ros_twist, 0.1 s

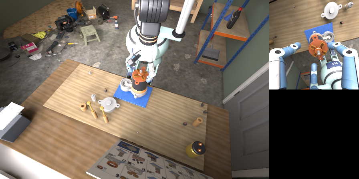R 407 118 1030, -1 -2 -100, -71 -70 2, 84, tips 0 -49 147, 43 25 147, -44 25 147. Base. Camera 782 206 1438, -54 -17 -82, -36 93 4

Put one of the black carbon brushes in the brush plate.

twist: {linear: {x: 0.014, y: -0.060, z: 0.060}, angular: {x: 0.00, y: 0.00, z: 0.31}}
gripper: {position: 0.068}
thumb: {thumb_x: 0.000, thumb_y: 0.060, thumb_z: 0.000}
index: {index_x: -0.048, index_y: -0.029, index_z: 0.000}
middle: {middle_x: 0.048, middle_y: -0.029, middle_z: 0.000}
cmd_vel: {linear: {x: 0.000, y: 0.000}, angular: {z: 0.00}}
